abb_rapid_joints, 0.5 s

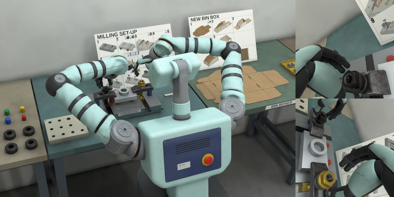R joints 127 58 -81 104 -101 69 -170, 541 -5 175, 0 0 -100, 66 75 0, 42, tips 13 12 105, 20 66 105, 6 67 106. L joints 127 70 -87 119 116 -115 143, 542 179 138, 0 0 -100, -86 -51 0, 42, tips 13 -12 105, 20 -66 105, 5 -67 105. Torso joints 112. Base. Camera -824 523 1135, 74 -30 -60, -35 -94 4
T_ROB_R: MoveAbsJ [126.5,57.8,-80.6,103.5,-101.3,68.6,-169.7], vmax, fine, tool0;
T_ROB_R: g_MoveTo 41.9;
T_ROB_R: Set_thumb [12.7,12.1,104.6];
T_ROB_R: Set_index [20.2,66.3,105.5];
T_ROB_R: Set_middle [5.9,66.8,105.5];
T_ROB_L: MoveAbsJ [126.6,69.7,-87.0,118.7,115.8,-115.1,142.9], vmax, fine, tool0;
T_ROB_L: g_MoveTo 42.0;
T_ROB_L: Set_thumb [13.0,-11.9,104.5];
T_ROB_L: Set_index [20.1,-66.4,105.1];
T_ROB_L: Set_middle [5.5,-66.5,105.1];
Set_torso [111.8];
Set_base [0.0,0.0,0.0];

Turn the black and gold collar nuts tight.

T_ROB_R: MoveAbsJ [122.8,56.3,-81.6,104.9,-104.2,64.5,-167.2], vmax, fine, tool0;
T_ROB_R: g_MoveTo 42.1;
T_ROB_R: Set_thumb [12.8,11.8,104.6];
T_ROB_L: MoveAbsJ [126.5,69.7,-86.9,118.6,115.8,-115.1,142.7], vmax, fine, tool0;
T_ROB_L: g_MoveTo 42.5;
T_ROB_L: Set_thumb [13.4,-11.5,104.4];
T_ROB_L: Set_index [20.9,-66.5,105.0];
T_ROB_L: Set_middle [5.5,-67.1,105.0];
Set_base [0.0,-0.1,0.0];
